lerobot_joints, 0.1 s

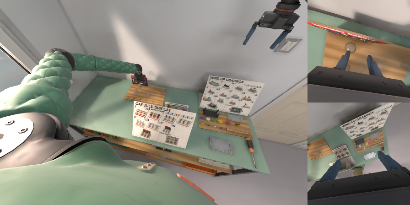R joints 105 44 -93 91 -80 97 -133, 851 -252 594, 0 0 -100, 0 -100 0, 110. L joints 76 54 -107 84 72 -51 49, 852 461 90, 23 3 -97, 16 -99 1, 51. Torso joints 866. Base. Head 22 52. Camera 136 30 837, 56 23 -79, 37 -93 0
{"right_j1.pos": 104.8, "right_j2.pos": 43.9, "right_j3.pos": -92.8, "right_j4.pos": 90.6, "right_j5.pos": -79.6, "right_j6.pos": 97.0, "right_j7.pos": -132.8, "right_grip.pos": 100, "left_j1.pos": 76.5, "left_j2.pos": 53.8, "left_j3.pos": -107.1, "left_j4.pos": 83.9, "left_j5.pos": 72.4, "left_j6.pos": -51.1, "left_j7.pos": 48.8, "left_grip.pos": 46, "t1.pos": 865.9, "forward.pos": 0.0, "left.pos": 0.0, "turn_left.pos": 0.0, "pan.pos": 22.0, "tilt.pos": 51.9}

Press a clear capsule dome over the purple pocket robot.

{"right_j1.pos": 104.8, "right_j2.pos": 43.9, "right_j3.pos": -92.8, "right_j4.pos": 90.6, "right_j5.pos": -79.6, "right_j6.pos": 97.0, "right_j7.pos": -132.9, "right_grip.pos": 100, "left_j1.pos": 75.8, "left_j2.pos": 54.4, "left_j3.pos": -106.4, "left_j4.pos": 81.7, "left_j5.pos": 72.6, "left_j6.pos": -49.8, "left_j7.pos": 46.1, "left_grip.pos": 46, "t1.pos": 866.0, "forward.pos": 0.0, "left.pos": 0.0, "turn_left.pos": 0.0, "pan.pos": 22.0, "tilt.pos": 51.9}
